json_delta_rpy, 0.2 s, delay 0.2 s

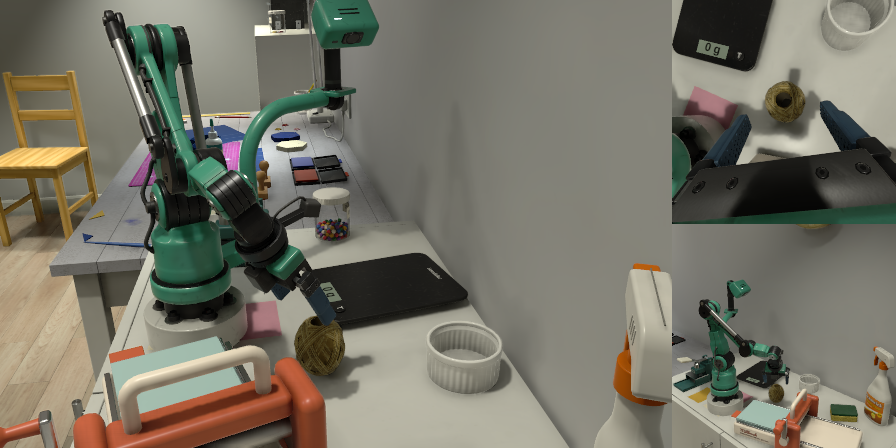R 204 5 114, 8 47 -88, 99 -16 0, 76. Camera 632 -470 469, -57 73 -37, 79 61 -3

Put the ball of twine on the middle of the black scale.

{"arm": {"position": {"x": 0.0, "y": 0.1, "z": -2.1}}}
